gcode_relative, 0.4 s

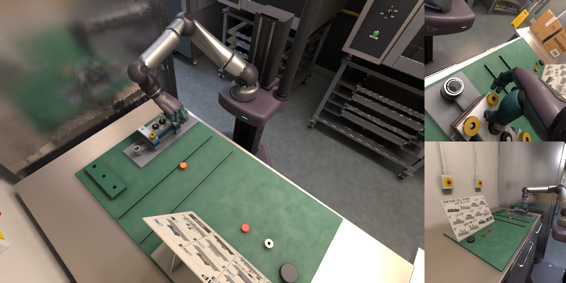R 441 -84 112, 0 0 -100, -34 94 0, 45, tips 15 12 124, 23 72 126, 6 71 125, -10 41 66, -21 39 60. Base. Camera 849 449 817, -47 -38 -79, -65 76 2

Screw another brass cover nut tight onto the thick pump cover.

G91 G1 X-0.1 Y-0.1 Z0.5 A0.0 B0.1 C-1.5 S37.5
M100 (index) 0.0 -6.1 0.0
M100 (middle) 0.0 -6.1 0.0
M100 (base) -0.3 0.1 0.0
